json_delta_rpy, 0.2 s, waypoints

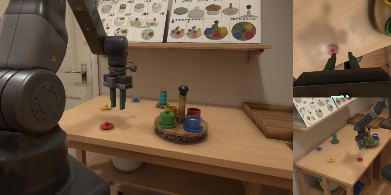R 406 115 963, -2 -1 -100, 8 -100 1, 37. Base. Camera -36 -376 1168, 76 60 -25, 62 -78 3

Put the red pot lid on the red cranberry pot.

{"arm": {"position": {"x": -16.3, "y": 34.4, "z": -17.2}, "rotation": {"roll": 0.2, "pitch": 4.0, "yaw": 3.3}, "grip": 0.35}}
